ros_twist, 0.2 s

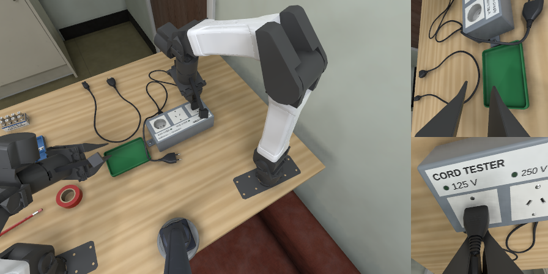R 359 -187 72, 30 -3 -95, -9 99 -6, 7. L 262 95 114, 53 -57 -63, -70 13 -70, 30. Camera -97 -28 631, 48 -22 -85, -41 -91 0

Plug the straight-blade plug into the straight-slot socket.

right_twist: {linear: {x: 0.009, y: -0.005, z: 0.032}, angular: {x: 0.02, y: -0.31, z: 0.01}}
right_gripper: {position: 0.000}
left_twist: {linear: {x: 0.000, y: 0.000, z: 0.000}, angular: {x: 0.00, y: 0.00, z: 0.00}}
left_gripper: {position: 0.030}
